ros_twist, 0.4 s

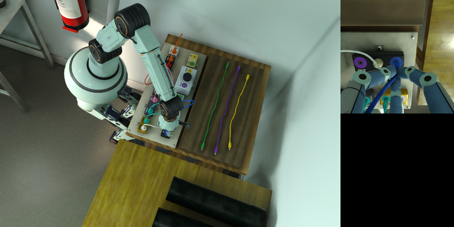R 358 -240 868, 1 0 -100, -51 -86 0, 4, tips 0 -11 147, 6 4 146, -11 3 147. Base. Camera 440 -784 2196, -7 43 -90, 95 31 8

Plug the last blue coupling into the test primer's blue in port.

twist: {linear: {x: 0.004, y: -0.003, z: -0.007}, angular: {x: 0.00, y: 0.00, z: 0.00}}
gripper: {position: 0.002}
thumb: {thumb_x: 0.000, thumb_y: 0.000, thumb_z: 0.000}
index: {index_x: 0.005, index_y: -0.014, index_z: -0.001}
middle: {middle_x: 0.003, middle_y: 0.001, middle_z: -0.003}
cmd_vel: {linear: {x: 0.000, y: 0.000}, angular: {z: 0.000}}
